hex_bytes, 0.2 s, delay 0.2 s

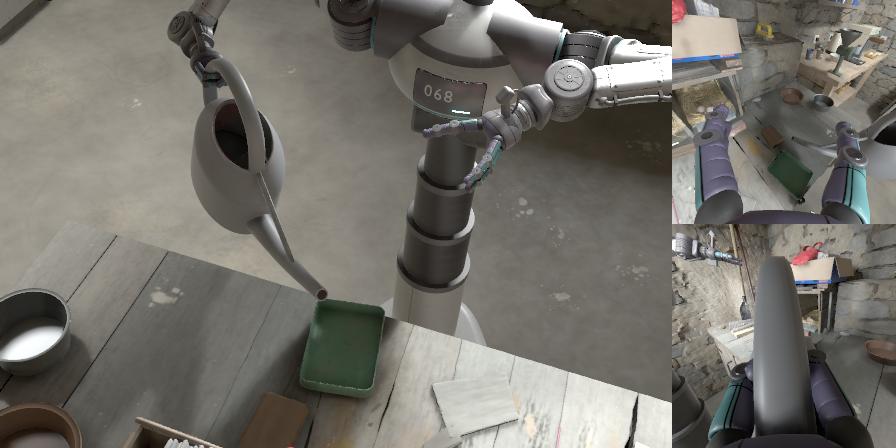R -179 822 1078, 40 -4 -91, -91 0 -40, 0, tips 0 2 90, 8 -15 64, -8 -15 65. L 154 681 751, -86 29 -42, -45 -2 89, 83, tips 0 50 96, 8 -49 97, -8 -49 97. Camera 1889, 1 73 68, 100 -2 0

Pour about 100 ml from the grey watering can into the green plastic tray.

80378E78E88E763804FFF800800800800800800800800800800800800800800800000800800800800800800800800800
